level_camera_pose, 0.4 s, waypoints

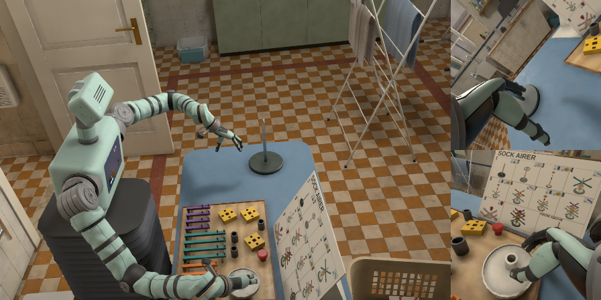R -74 1195 841, -2 83 56, 100 0 3, 44, tips 12 11 104, 20 67 105, 5 68 105. L -102 1106 1427, 0 100 0, -100 0 6, 81, tips 13 10 103, 18 -89 104, 3 -90 105. Base. Camera 1256, -6 61 79, 99 10 0
R481799460498583556600500503044t500500500i500500500m500500500 L474776607500600500400500506081t500500500i500500500m500500500 B500500500

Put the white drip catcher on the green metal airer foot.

R482802463498583556600500503044m500501500
